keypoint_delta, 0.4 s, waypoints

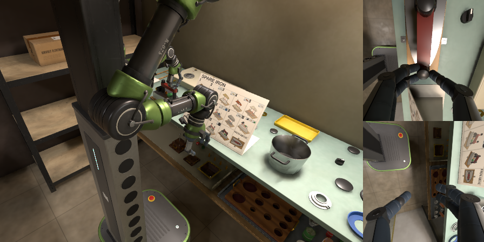R 97 611 667, 22 95 22, 67 -31 67, 49, tips 0 -34 146, 12 32 147, -12 32 147. L -14 629 1242, 0 100 0, 77 0 64, 17, tips 0 19 144, 12 -16 146, -12 -15 146. Base. Camera 775, 3 59 81, 100 -4 0

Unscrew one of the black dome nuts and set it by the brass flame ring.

R500500501497501496503498502t500500500i500500500m500500500 L500500500512500474486500525t500502500i500499500m500500500 B500500500
